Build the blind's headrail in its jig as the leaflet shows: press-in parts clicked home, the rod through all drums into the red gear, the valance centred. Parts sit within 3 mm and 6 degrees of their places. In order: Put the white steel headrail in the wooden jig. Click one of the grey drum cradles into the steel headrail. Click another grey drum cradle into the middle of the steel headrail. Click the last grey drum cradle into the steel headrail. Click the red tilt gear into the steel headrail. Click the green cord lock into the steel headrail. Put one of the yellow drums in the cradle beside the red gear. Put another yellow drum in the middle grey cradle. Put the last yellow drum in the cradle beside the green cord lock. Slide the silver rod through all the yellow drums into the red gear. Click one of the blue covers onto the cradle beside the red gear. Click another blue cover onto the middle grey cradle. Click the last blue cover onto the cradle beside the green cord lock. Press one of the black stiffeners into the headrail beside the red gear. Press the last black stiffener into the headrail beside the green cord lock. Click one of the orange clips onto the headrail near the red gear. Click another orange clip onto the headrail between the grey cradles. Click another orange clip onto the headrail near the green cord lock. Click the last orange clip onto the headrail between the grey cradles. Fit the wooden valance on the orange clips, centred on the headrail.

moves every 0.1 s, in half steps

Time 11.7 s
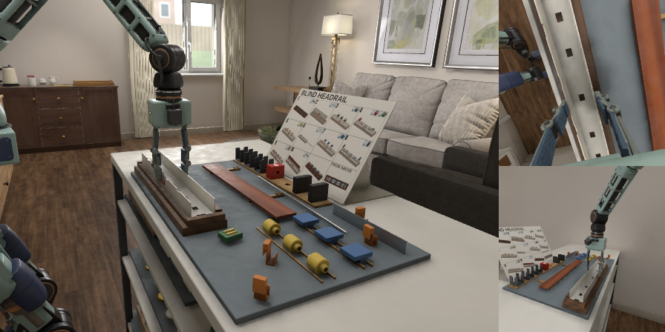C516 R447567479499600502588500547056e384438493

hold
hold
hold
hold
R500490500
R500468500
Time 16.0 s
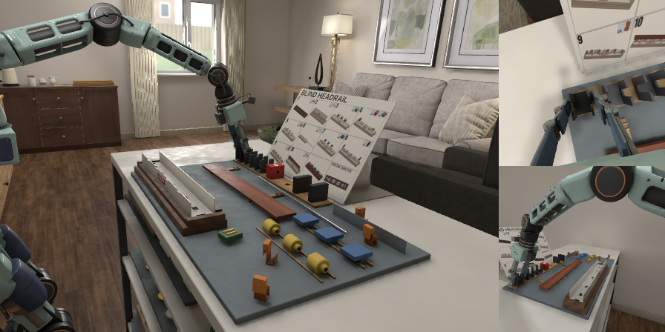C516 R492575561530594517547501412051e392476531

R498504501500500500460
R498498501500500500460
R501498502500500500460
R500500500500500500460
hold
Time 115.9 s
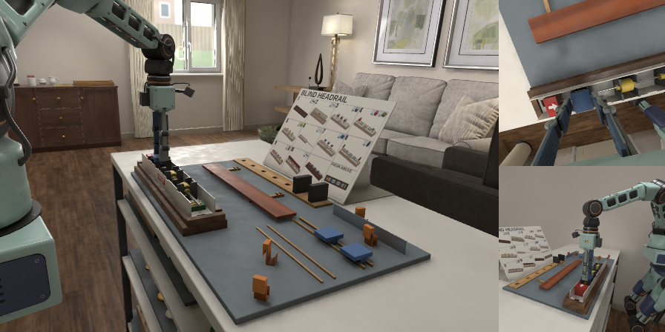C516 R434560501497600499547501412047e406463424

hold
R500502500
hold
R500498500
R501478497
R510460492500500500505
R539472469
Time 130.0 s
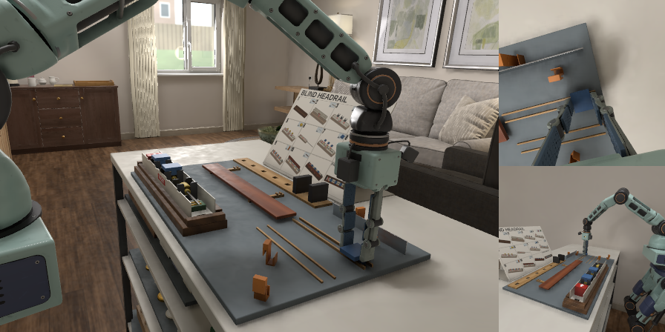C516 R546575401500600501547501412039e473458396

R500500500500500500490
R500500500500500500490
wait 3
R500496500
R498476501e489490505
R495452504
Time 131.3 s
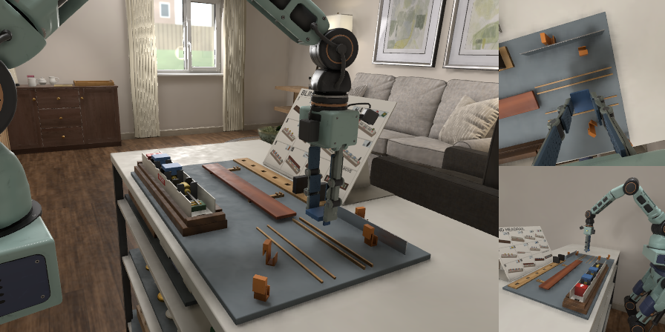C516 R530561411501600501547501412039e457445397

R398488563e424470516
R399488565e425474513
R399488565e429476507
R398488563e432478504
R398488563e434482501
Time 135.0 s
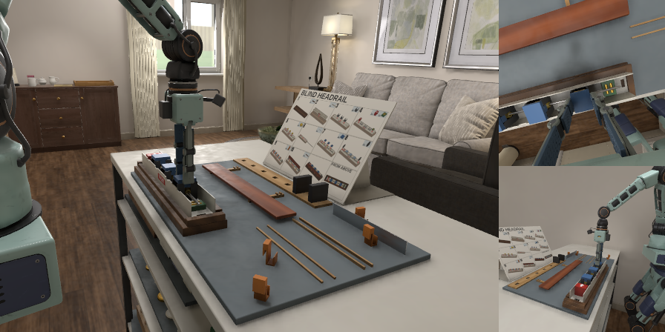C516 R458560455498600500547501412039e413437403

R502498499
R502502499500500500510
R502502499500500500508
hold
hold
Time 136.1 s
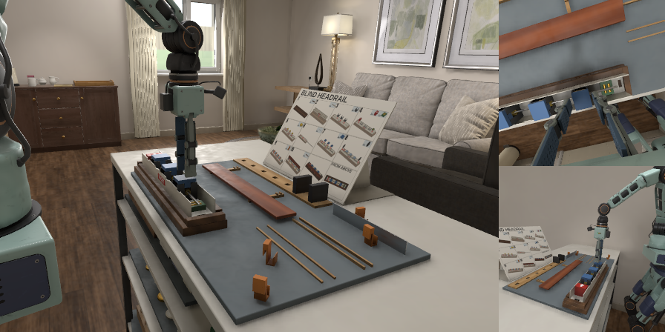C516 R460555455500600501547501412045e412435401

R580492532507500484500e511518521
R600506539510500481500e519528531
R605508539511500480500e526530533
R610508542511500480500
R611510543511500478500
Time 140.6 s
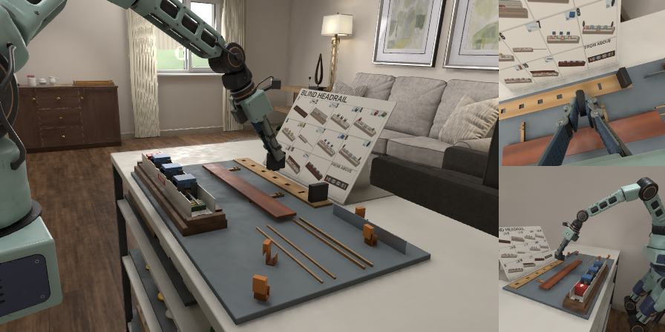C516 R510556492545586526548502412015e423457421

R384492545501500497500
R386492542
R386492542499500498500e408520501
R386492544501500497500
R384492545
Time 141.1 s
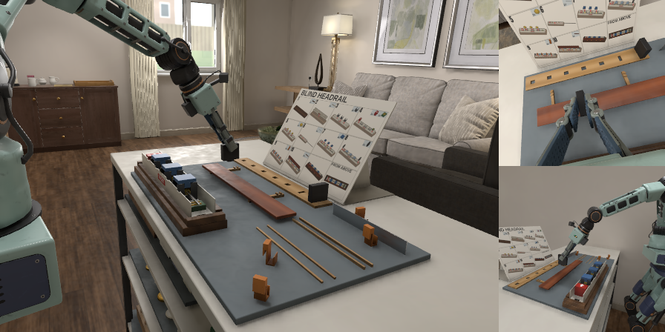C516 R478554503547584526547501412015e398461421

R386492544501500497500
R386492544501500497500
R384492543
R386492542501500497500
R386492544
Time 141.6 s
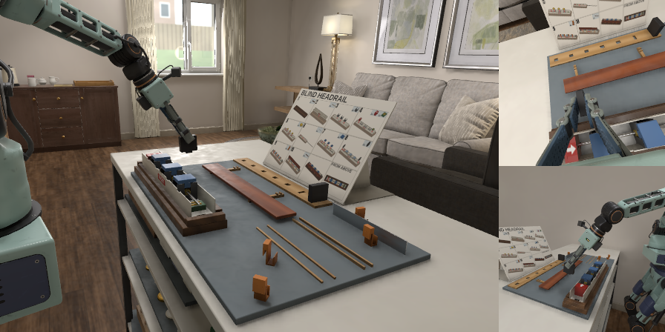C516 R446551515549583527547501412015e380468419

R384492545
R387492542501500497500
R395496539e473546502
R421512530
R456526518
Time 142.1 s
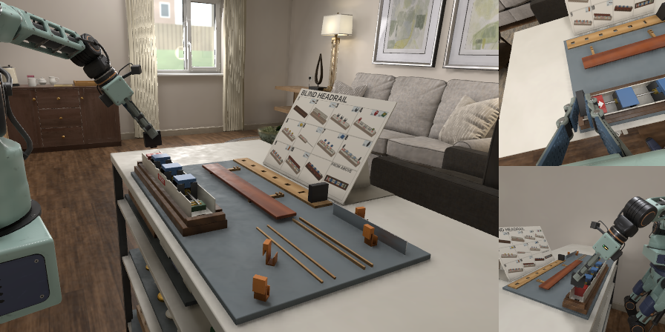C516 R420552524551582527547500412015e372480419

R484520509
hold
hold
hold
hold
R503502497
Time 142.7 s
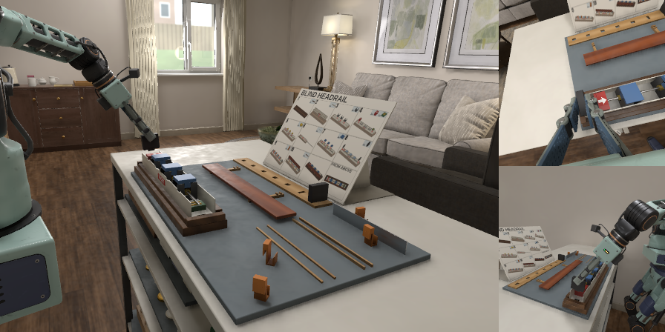C516 R419553525550582527547501412015e372482420

R504502494
R503506497
R500510500
R500512500
R500510500
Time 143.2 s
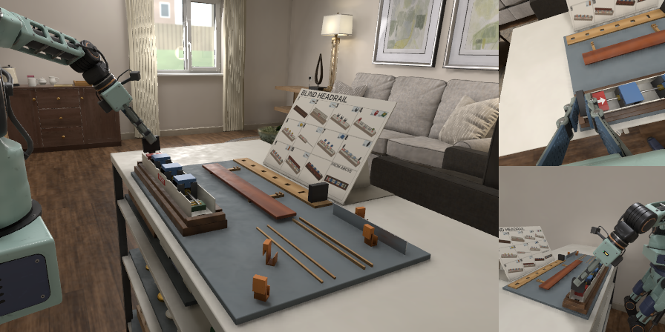C516 R419555524550582527547501412015e372482420

R499506498
R497502499
R497500499
R497500499
R500504500499502503500
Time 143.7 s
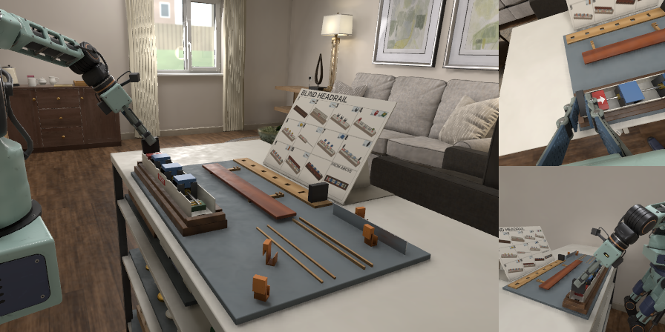C516 R419556524550582527547501412015e371482420

R503508501498502505500
R505514502495500509500
R507518501494498511500
R505524502497500508500
R501528502500500504500
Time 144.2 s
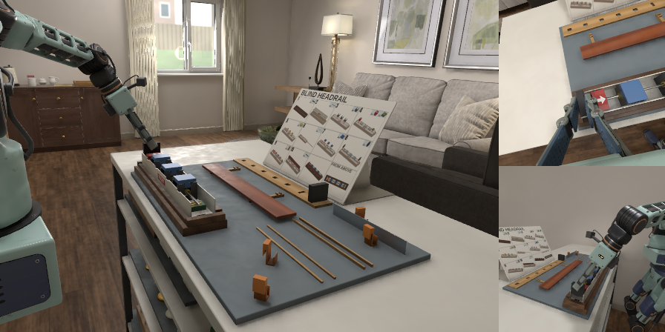C516 R420559524544586524547500411015e376483422

R500526500
R502520499
R500516500
R500516500
R500520500
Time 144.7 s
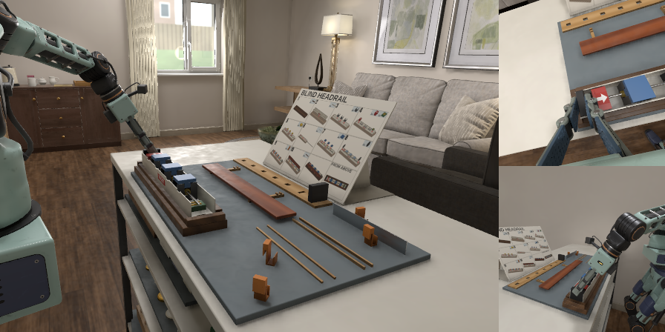C516 R420565524544587524547501412015e376485423

R500526500
R500528500
hold
R502518499
R502510499
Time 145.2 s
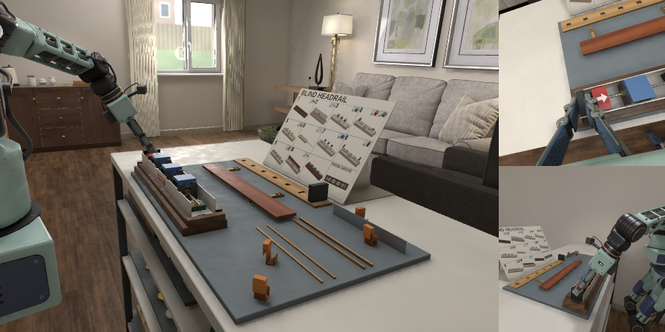C516 R420565524544586525547501412015e376485423

R502502499
R502494499
hold
hold
R500494500
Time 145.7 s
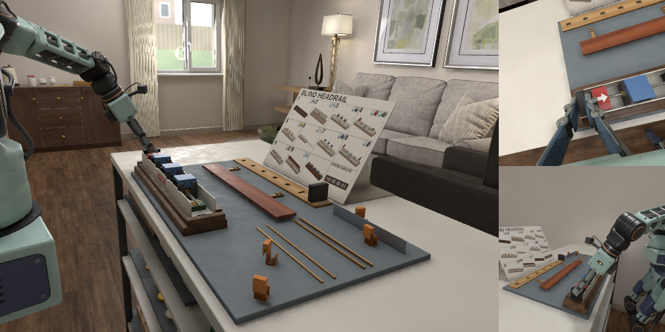C516 R420565524544587524547501412015e376485423

hold
hold
R500500500
R500504500500500500510
R500504500500500500505
hold
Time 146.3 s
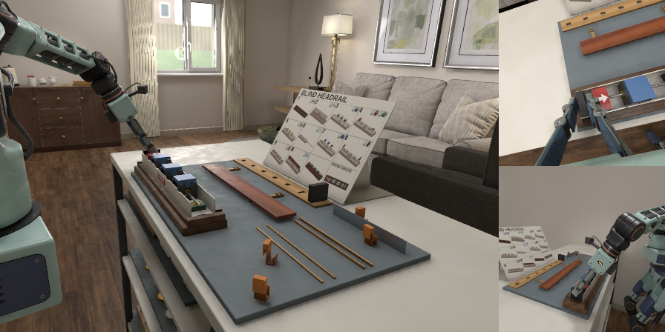C516 R420565524544587524547501412020e377485423

hold
R499496498
R499476498
R502452499
R511436495
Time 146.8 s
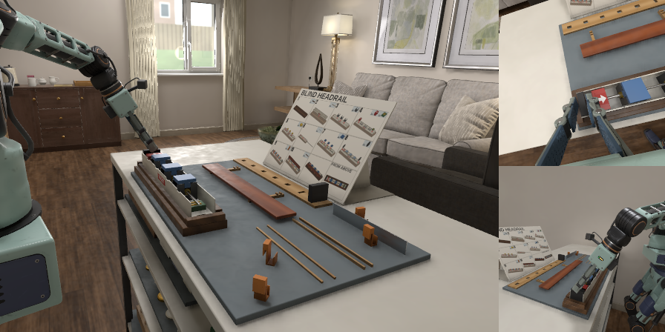C516 R420560524544587524547501412020e377482422

R526434489498500501508e508464493
R560456471495502504500e516458491
R592484456495502509500e529448492
R613502449496500510500e539448495
R614510447495500509500e549454499
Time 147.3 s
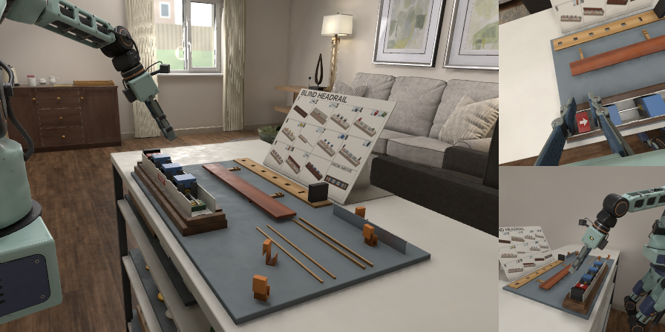C516 R439550516539590522547501412028e383469420

R612512446495500509500e557460503
R614512445495500509500
R615512444495500509500
R613512448495500509500
R614512447495500509500
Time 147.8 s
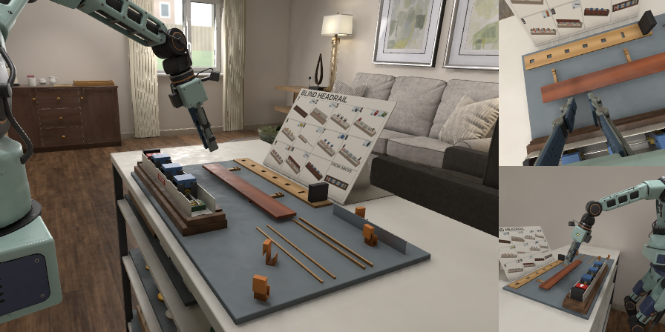C516 R470554501531593518547501412028e402460421

R614512445495500509500
R612510446495500509500e584500505
R612512446495500509500e584510505
R615514444495500509500
R614512447496500510500
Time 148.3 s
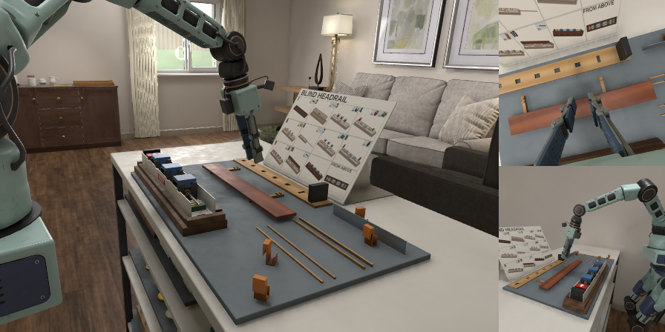C516 R502557487523596513547501412028e426460422

R613510448496500510500
R611512448495500509500
R610514447495500509500
R606514448495500509500
R580516463498500505500
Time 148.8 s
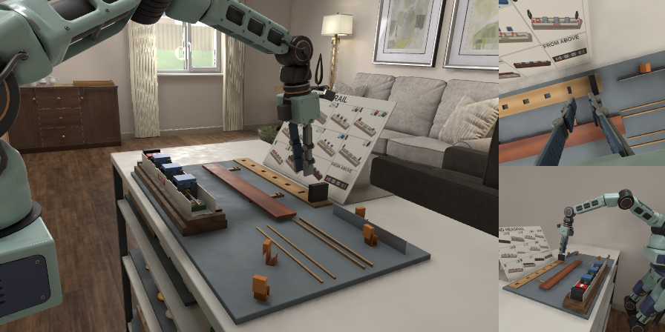C516 R533560472514599508547501412028e454469418

R551516477499500503500e545534493
R523508488e519518499
R507504497
R500500500
hold
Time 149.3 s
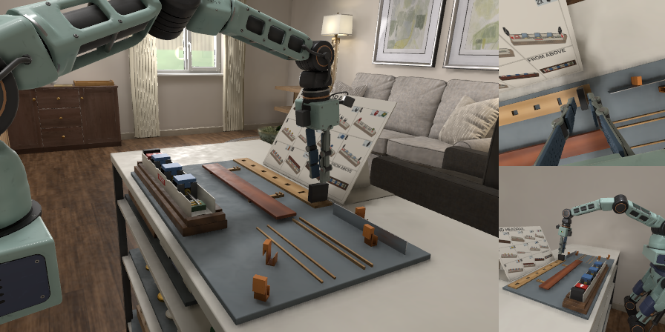C516 R540562469512599508547501412028e460474417

hold
hold
R500518500
R500534500
R502538499
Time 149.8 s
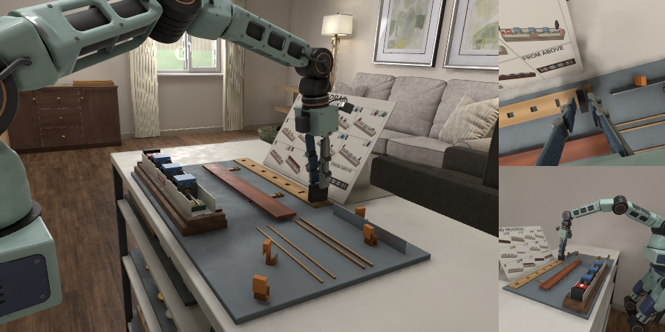C516 R540566469512599507547501412028e460476417

R502528499
R500516500
R500506500501502502472
hold
R500500500500500500500
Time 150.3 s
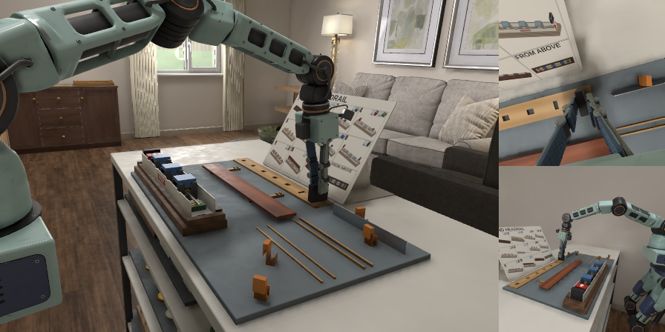C516 R540570469512599508546501411017e461478417

hold
hold
hold
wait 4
R500496500
R500474500
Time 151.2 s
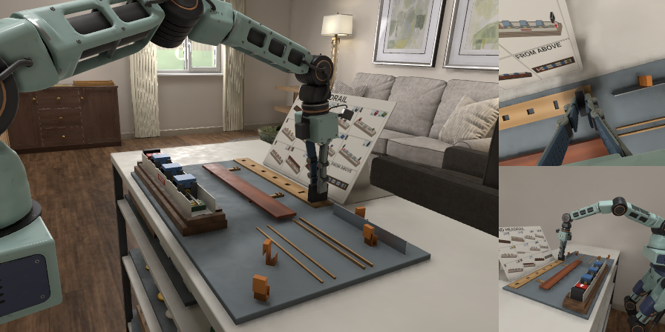C516 R540570469512599508547501412015e461477417

R494452496
R472440483
R447440470501500497500
R420456457e410406491
R398476446499500498500e401408484
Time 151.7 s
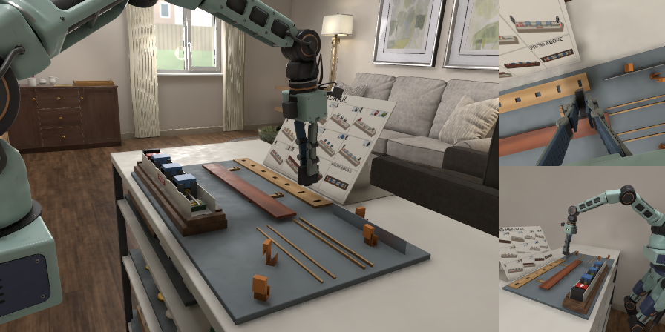C516 R529556463514599509547502412015e448459415

R390488441499500498500e404414470
R391488439499500498500e412422460
R391486439499500498500
R390488441499500498500
R390488441
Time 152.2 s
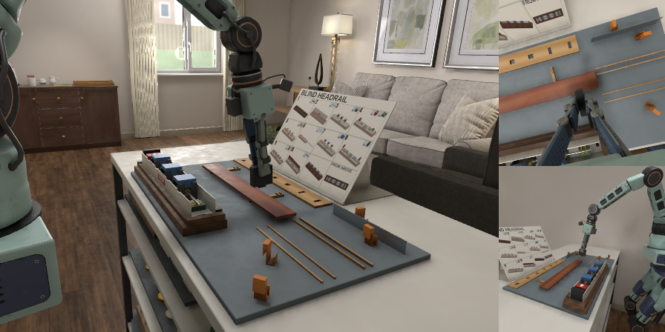C516 R499553447517598511547502412015e424436402

R390488441499500498500
R392488442e431452427
R397492445499500498500e438460428
R428508462
R459522480
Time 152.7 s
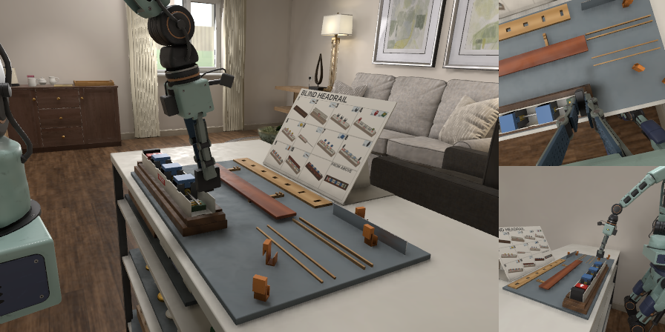C516 R473551432519597512548502412015e408424383

R482518492
R495506498500500500500
hold
hold
R500500500
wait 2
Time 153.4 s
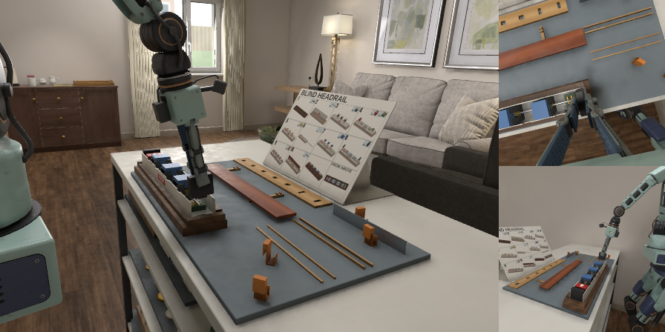C516 R470554430519597512547501412015e408424383

hold
R502504499
R502510499500502500500
R501512497
R499508498
R497504499
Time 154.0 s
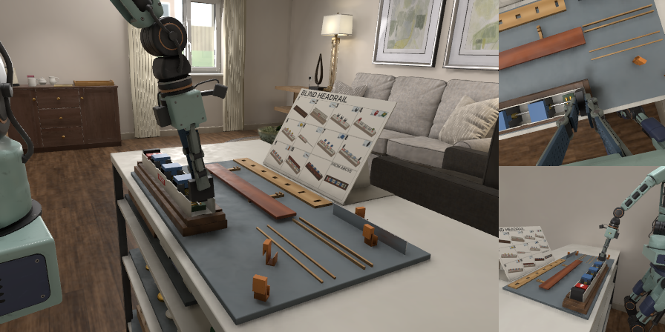C516 R470556430519598511547501412015e408425385

hold
hold
R497502499499500503500
R500504500497500503500
R503508501496500506500
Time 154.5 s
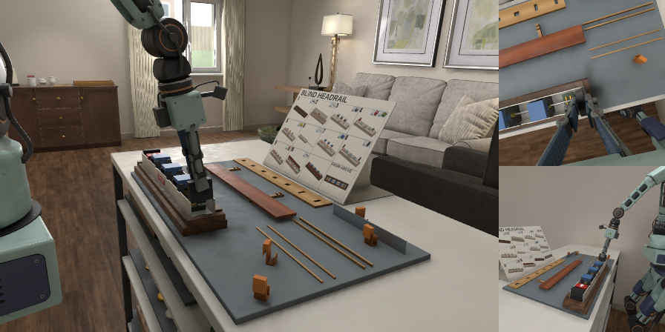C516 R470556430518598510547501412015e409425386

R505512502495500509500
R505516502496500510500
R503524503499500507500
R502530499499500503500
R502526499
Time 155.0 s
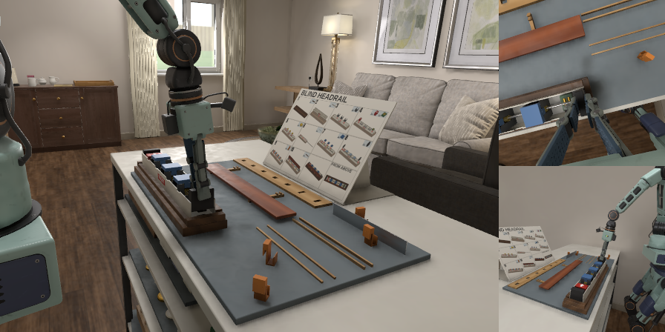C516 R470561430512599507546501411015e413428392

R500520500
R500516500
R500520500
R500528500
R500534500
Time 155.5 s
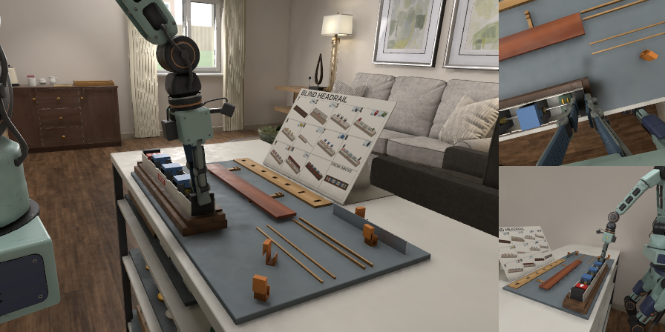C516 R470564430512599508546501411015e414429394

R503532501
R502520499
R502512499
R502504499
R502496499
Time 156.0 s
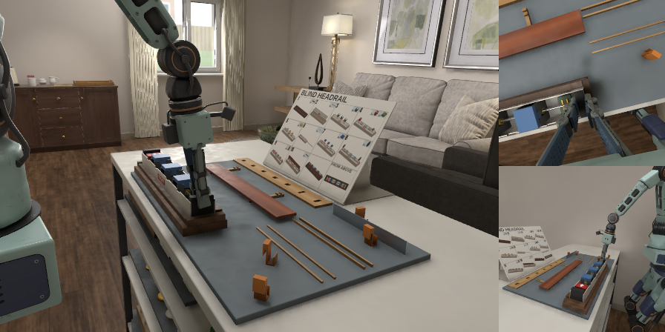C516 R470566430512599507547501412015e415430394

R502490499
R502488499
hold
R499496498501500502500
hold
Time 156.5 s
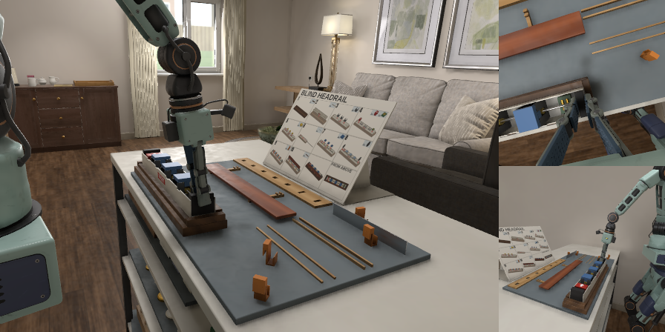C516 R470565431512599507547501412015e414430394

hold
R499502498
R501506497500500500510
R502504499500500500505
hold
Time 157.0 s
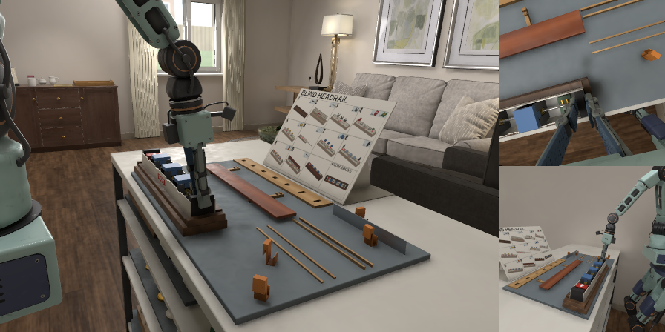C516 R471566430511599507547501412020e415430394

hold
hold
hold
R500496500
R500478500
R500458500e481486475
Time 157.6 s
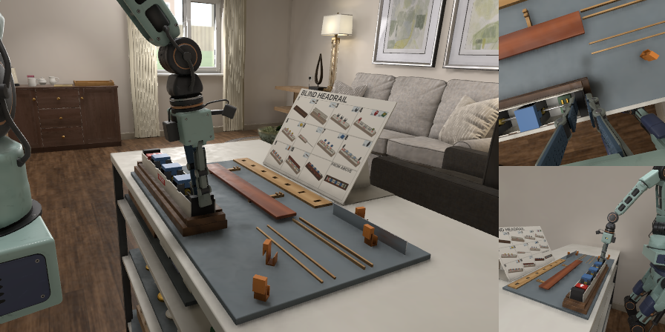C516 R471564430511599507547501412020e414429393

R506444500500504500500e479484470
R518444497501510502503e488486475
R553464491500528504500e509504507
R587490486500548504500
R607504482499558503500
